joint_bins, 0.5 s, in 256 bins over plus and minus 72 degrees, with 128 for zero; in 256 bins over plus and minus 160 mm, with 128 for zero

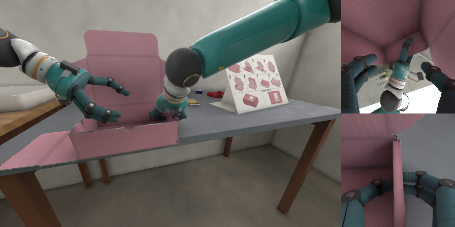R joints 102 54 -96 113 -146 69 12, 584 -123 25, 67 -2 -74, -2 -100 1, 4, tips 0 -10 128, 12 12 130, -12 12 131. L joints 74 54 -48 92 -64 54 6, 532 19 111, -2 -84 -54, 87 -28 40, 78, tips 0 50 146, 12 -45 147, -12 -45 147. Torso joints 413. Base. Camera 189 -26 202, 90 -26 -36, -28 -96 0

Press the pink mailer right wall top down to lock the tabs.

128 128 128 128 128 128 128 0 128 128 128 128 128 128 128 128 128 137 113 121 118 118 125 127 142 128 123 128 128 129 128 128 129 128 128 128 128 128
